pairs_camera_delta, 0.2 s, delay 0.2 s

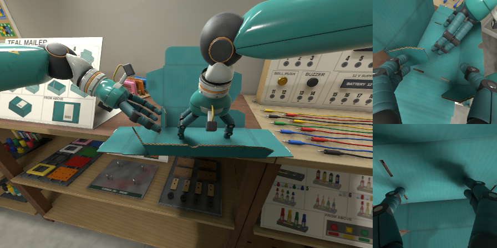R 50 26 387, -3 65 76, -100 -5 1, 112, tips 0 -66 145, 12 62 148, -12 64 147. L -85 -11 372, 78 51 35, 20 33 -92, 95, tips 0 57 145, 12 -56 147, -12 -55 147. Base. Head 3 29. Camera 1070, 0 -88 -48

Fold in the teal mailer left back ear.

R: position x=+0 y=+7 z=+1 rotation rx=-0.5 ry=-0.1 rz=+0.8 grip=-4 thumb thumb_x=+0 thumb_y=+4 thumb_z=+1 index index_x=+0 index_y=+0 index_z=-1 middle middle_x=+0 middle_y=-1 middle_z=+0 | L: position x=+22 y=-3 z=+11 rotation rx=-1.4 ry=-0.4 rz=-0.3 grip=-2 thumb thumb_x=+0 thumb_y=+0 thumb_z=+0 index index_x=+0 index_y=+3 index_z=+1 middle middle_x=+0 middle_y=-1 middle_z=-1 | base forward=+0 left=+0 turn_left=+0.0
